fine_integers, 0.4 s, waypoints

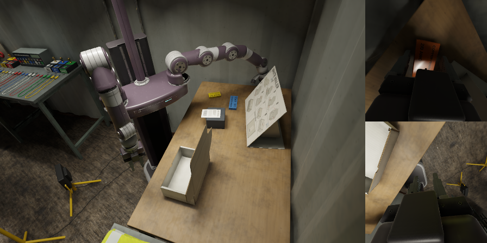R 381 -216 150, 1 -8 -100, -1 -100 8, 34. L 176 790 24, 23 21 -95, 95 -25 18, 78. Base. Camera 1035 -200 928, -69 26 -67, 46 88 -13
38106,-21605,14986,30623,-74,147,3444,17562,78968,2355,-24161,-19065,-4988,7821,0,0,0

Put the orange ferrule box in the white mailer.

38104,-21575,14994,30608,-74,160,3444,17632,78963,2170,-24156,-19052,-4943,7219,9,15,-4
